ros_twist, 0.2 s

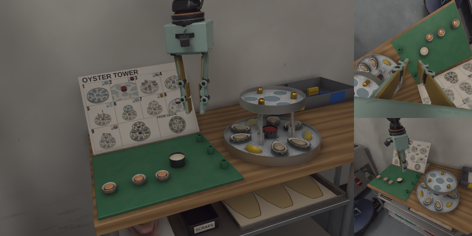R 680 377 205, 1 0 -100, -79 61 -1, 32. Base. Camera 400 -396 505, 25 89 -38, 95 -31 -9

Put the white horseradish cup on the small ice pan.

twist: {linear: {x: -0.177, y: 0.011, z: -0.185}, angular: {x: -0.02, y: -0.01, z: 0.15}}
gripper: {position: 0.032}
cmd_vel: {linear: {x: 0.000, y: 0.000}, angular: {z: 0.00}}
